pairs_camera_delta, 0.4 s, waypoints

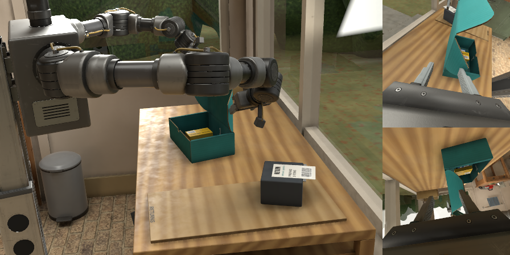R 161 -60 1502, -24 26 94, -94 19 -29, 60. L 44 -176 1806, 31 81 -51, -94 18 -29, 60. Base. Camera 697, -6 -93 -37

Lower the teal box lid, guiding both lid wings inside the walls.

R: position x=-28 y=-12 z=+33 rotation rx=+0.0 ry=-0.2 rz=+0.5 | L: position x=+0 y=+17 z=-40 rotation rx=-0.3 ry=-0.3 rz=+0.5 | base forward=+0 left=+0 turn_left=+0.0
